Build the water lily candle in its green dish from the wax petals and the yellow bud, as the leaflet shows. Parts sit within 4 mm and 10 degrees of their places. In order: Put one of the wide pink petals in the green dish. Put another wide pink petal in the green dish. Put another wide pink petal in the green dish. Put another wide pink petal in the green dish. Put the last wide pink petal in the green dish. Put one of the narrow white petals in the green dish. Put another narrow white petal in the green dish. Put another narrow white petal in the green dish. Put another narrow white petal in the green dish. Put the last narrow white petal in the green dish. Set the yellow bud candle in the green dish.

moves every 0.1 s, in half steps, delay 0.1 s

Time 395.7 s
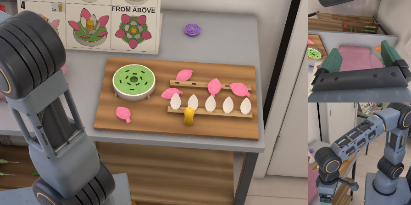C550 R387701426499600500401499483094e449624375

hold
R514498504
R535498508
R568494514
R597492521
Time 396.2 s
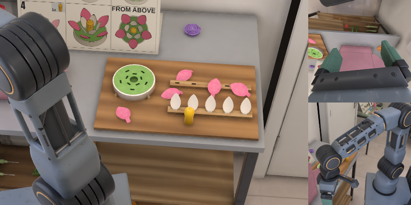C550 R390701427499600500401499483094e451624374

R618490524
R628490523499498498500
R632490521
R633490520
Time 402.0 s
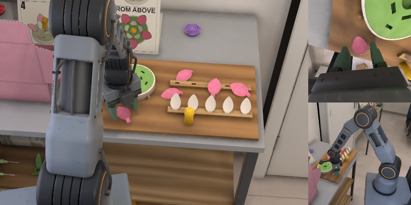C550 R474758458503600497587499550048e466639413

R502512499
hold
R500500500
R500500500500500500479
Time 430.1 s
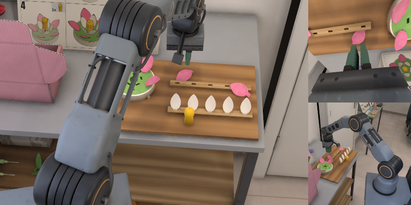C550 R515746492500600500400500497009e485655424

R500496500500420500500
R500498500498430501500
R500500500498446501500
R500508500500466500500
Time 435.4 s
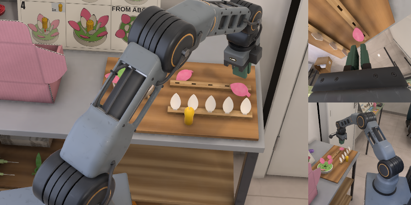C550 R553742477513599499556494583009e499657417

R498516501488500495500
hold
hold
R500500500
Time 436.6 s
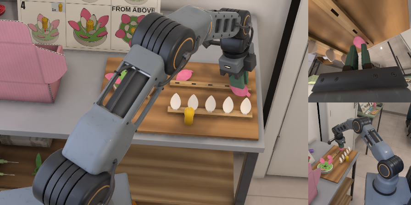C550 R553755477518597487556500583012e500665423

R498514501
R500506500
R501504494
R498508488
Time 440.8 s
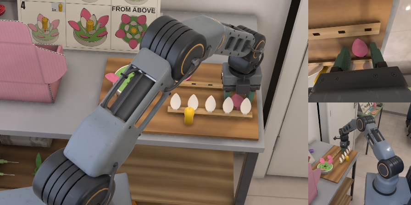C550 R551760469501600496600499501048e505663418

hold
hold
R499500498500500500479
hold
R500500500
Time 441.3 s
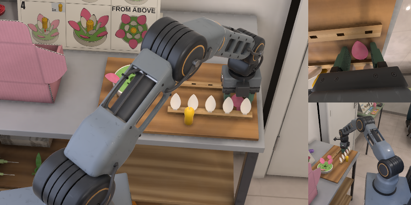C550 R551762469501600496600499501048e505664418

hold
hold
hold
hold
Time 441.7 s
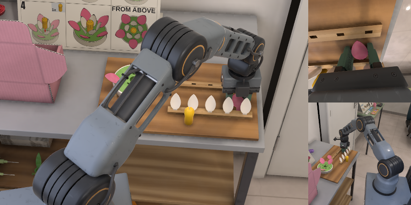C550 R551762469501600496600499501036e505664418

hold
R498482507
R492464515500498500500
R474450524497488500500
R455448527493474504500
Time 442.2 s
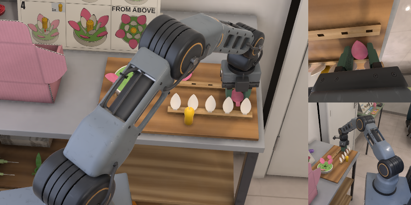C550 R550757470501600496600499502036e504663418

R447454523487454506500
R445462515482438510500
R444470507480428514500
R443474506480424517500
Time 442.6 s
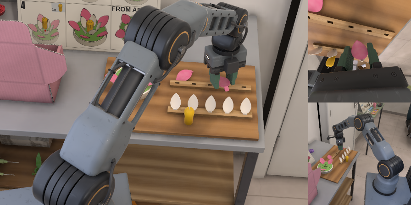C550 R540749474500599488595504531036e498659420

R443478503480422519500
R444480502479422522500
R443482500479424528500
R443484498479424531500
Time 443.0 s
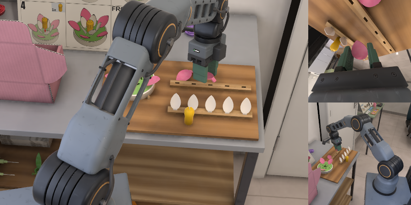C550 R527744475498596471556525579036e492657423

R443486498480424532500
R443486498482426535500
R443488498482428538500
R444490495482430541500
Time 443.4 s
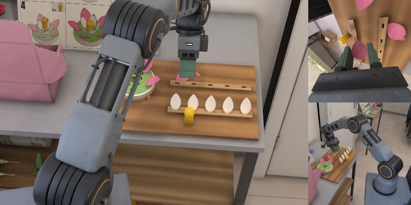C550 R516741474497591458507542591036e487658426

R444492495482430544500
R444492495481432547500
R444494495481434549500
R444496495482436551500
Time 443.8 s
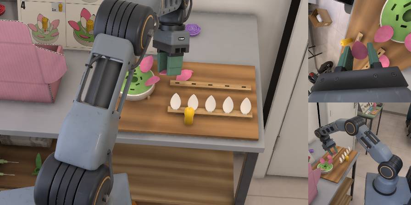C550 R505739473495583444450546573036e482660430

R441498494484438552500
R441500494485442554500
R445502493485448551500
R451506494487456547500
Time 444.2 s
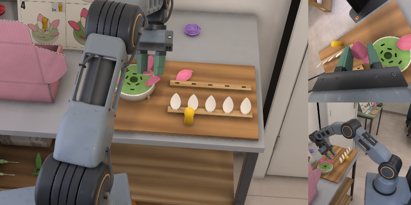C550 R491739472494572431408522532036e477663433

R450520492491468536500
R448536494493480526500
R462542495496490514500
R485540497
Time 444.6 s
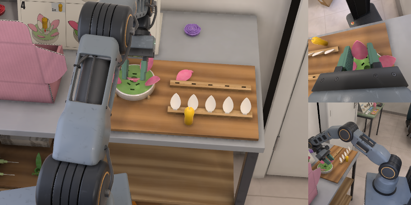C550 R480744470493566425401500510036e472667436

R499524498
hold
hold
hold
R500502500
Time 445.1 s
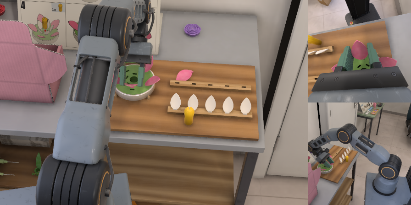C550 R480748470492566425400500510036e472669438

R498506501
R498510501497498500500
R500510500
R500508500
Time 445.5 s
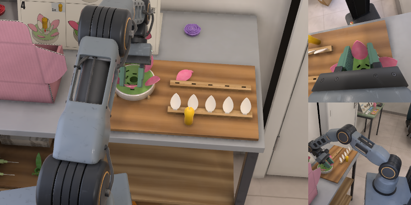C550 R480749470493565424400500509036e472670438

R500506500
R500508500503500500500
R500508500504500499500
R502508499
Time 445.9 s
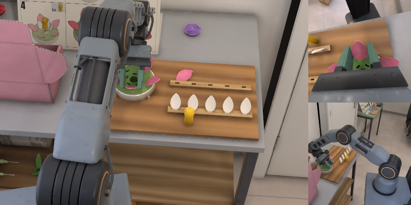C550 R480751470493565425400500509036e472672438

R500508500504500499500
R500508500
R500504500503500500500
hold
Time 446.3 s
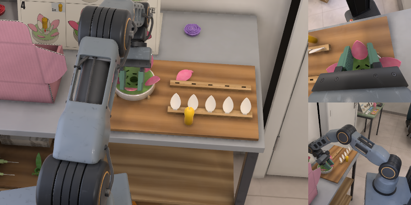C550 R480752470494567426400500509036e472671438

hold
R500500500500500500510
hold
hold
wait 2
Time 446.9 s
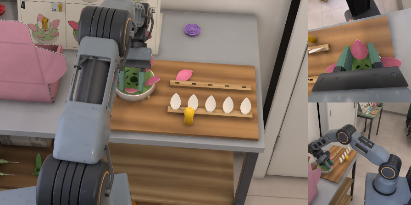C550 R480753470493568427400500509044e472671438

hold
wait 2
R504482507
R510462518503502497464
R527456530514510489500
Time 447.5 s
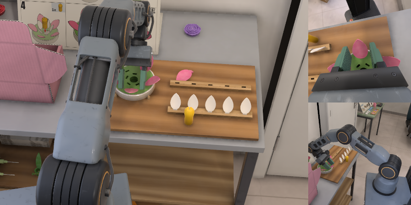C550 R480750471493568427400500509046e472671438

R546464534526518478500
R563474539541530468500
R573480541555538463500
R577486543560546463500
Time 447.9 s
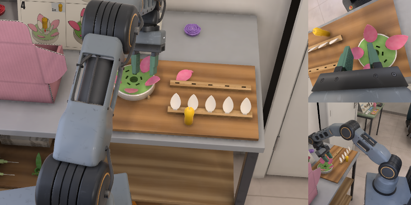C550 R490743479496583445405513527032e475664434

R577490543563548469500
R574496540562548475500
R571500535557546481500
R562510531547538487500
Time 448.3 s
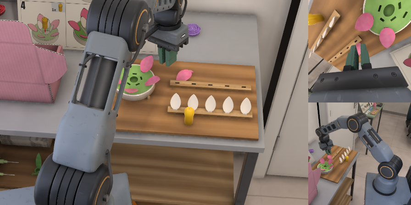C550 R506742487503599486424511564010e480653425

R553518526533526493500
R534528516519514495500
R516532507
R504524502
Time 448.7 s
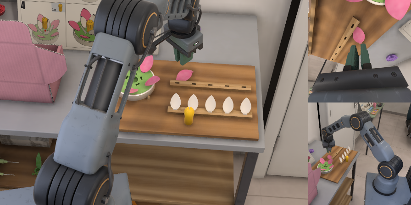C550 R516746492507600505436500577010e484652423

R500510500
hold
hold
R500522503501504502503
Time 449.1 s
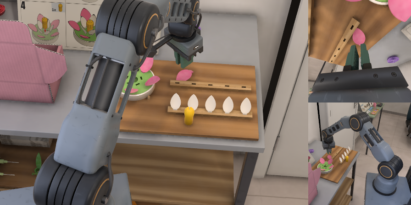C550 R516748492507600505436500577010e484653424

R500542503501506502503
R500552503500504500503
R498546501500502500503
R499538498500500500495
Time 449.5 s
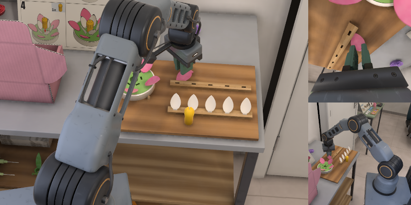C550 R516755493507600506438500578012e485657426

R500528500
R500514500
R501504502
R499502506
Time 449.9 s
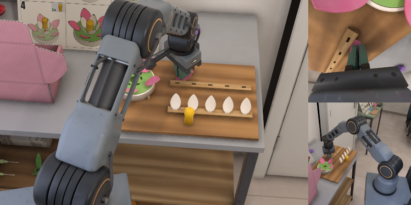C550 R516761492507600506438500579005e486660428

R500502510
R500504513
R500504513
R500504513
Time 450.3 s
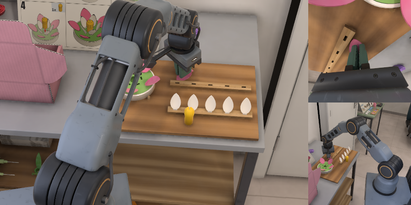C550 R516761494507600506438500579005e486661429

R499504514
R499504514
R499504514
R500504513
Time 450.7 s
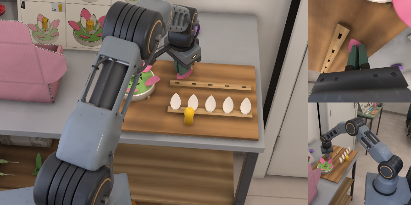C550 R516761497507600506438500579005e486663430

R500504513
R499504514
R500504513
hold
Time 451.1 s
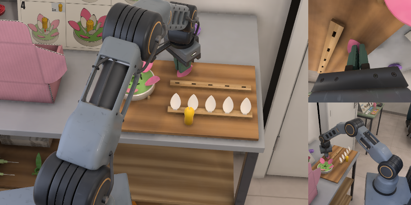C550 R516761499507600506438500579005e486664431

R501502504
R500496503
R501486502500500500540
R502468499498500501540
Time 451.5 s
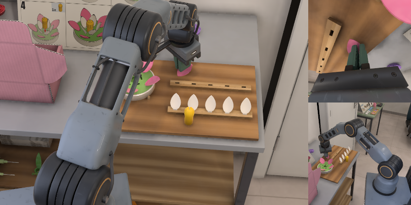C550 R516760500507600505438500578005e486665431

R503454495498500501540
R504456492498500504540
R505466491497500505535
R504482492
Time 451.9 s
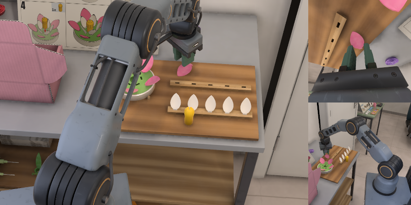C550 R516753499506600505438500578022e485661429

hold
R500500500
hold
hold
hold
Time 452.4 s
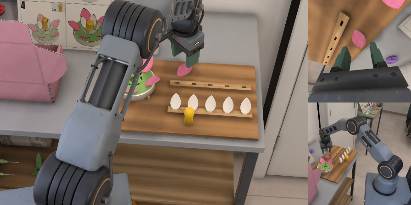C550 R517750498504600503438500578048e486660428

R500510500501492502500
R500520500501482502500
R502530499501480502500
R503532500501482502500
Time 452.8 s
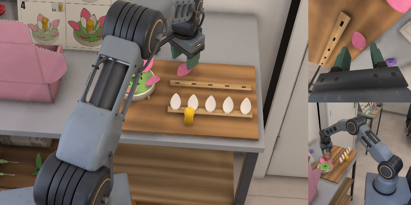C550 R517753498503600504432499573048e486661429

R502534499501488502500
R500532500
R500526500
R500520500
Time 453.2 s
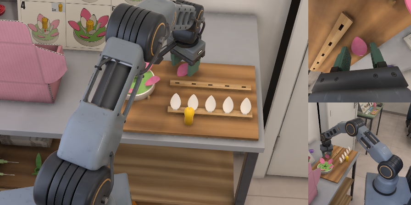C550 R517760498502600505427498568048e488664430

R500510500
hold
hold
R500500500500500500479
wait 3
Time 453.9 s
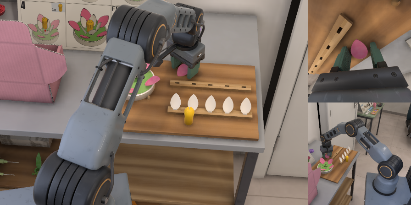C550 R517762498502600505427498568048e488666431

hold
hold
hold
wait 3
R497476500
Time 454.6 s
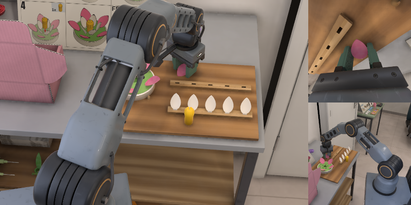C550 R517762498502600505427498568036e488666431

R492454499503504500500
R477444498507518505500
R465450495512532511500
R455456499518550519500
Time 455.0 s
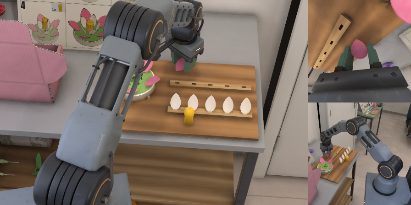C550 R516756498502600507429497570036e486660428

R449460498522564526500
R446466498521570532500
R445470499521572537500
R445476499519572542500
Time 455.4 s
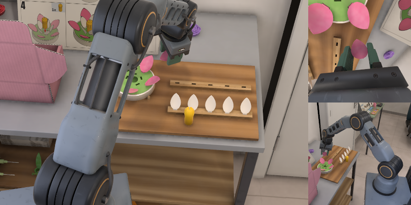C550 R505746497491597523469475592036e483650422

R446478498517570546500
R446482498512568549500
R445484499511566554500
R445488499509562555500
